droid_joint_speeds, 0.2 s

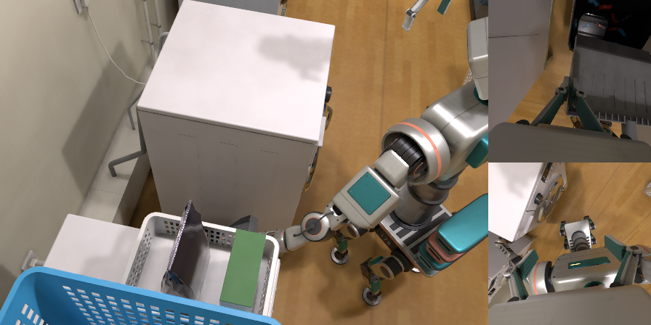R joints 155 -6 -97 55 -89 148 -170, 339 55 1402, 0 0 -100, 0 -100 0, 144. L joints -1 53 3 35 -135 79 -25, 211 795 529, -8 -9 -99, 75 -66 0, 2. Torso joints 276. Camera -277 1176 2313, 43 -33 -84, -55 -84 5

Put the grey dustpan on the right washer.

[0.00, 0.00, 0.00, 0.00, 0.00, 0.00, 0.00, 0.00, 0.22, 0.18, -0.12, -0.02, -0.04, 0.24, 0.12, 1.00, 0.000]
